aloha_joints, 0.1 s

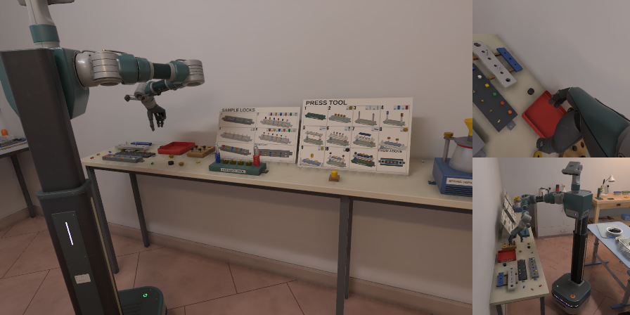R joints 77 62 -94 114 -140 71 -97, 538 -240 164, 0 -1 -100, 95 -32 0, 72, tips 15 4 124, 24 90 125, 6 90 125, -10 40 66, -22 39 59. Torso joints 772. Base. Camera -1036 -446 457, 94 -13 -31, -16 -98 -8
[1.340, 1.083, -1.645, 1.998, -2.452, 1.235, -1.690, 0.75, 0.015, 0.004, 0.124, 0.024, 0.090, 0.125, 0.006, 0.090, 0.125, -0.010, 0.040, 0.066, -0.022, 0.039, 0.059, 0.772, 0.000, 0.000, 0.000]

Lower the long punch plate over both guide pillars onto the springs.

[1.340, 1.085, -1.645, 2.001, -2.453, 1.236, -1.688, 0.75, 0.015, 0.004, 0.124, 0.024, 0.090, 0.125, 0.006, 0.090, 0.125, -0.010, 0.040, 0.066, -0.021, 0.039, 0.059, 0.772, 0.013, 0.010, 0.108]
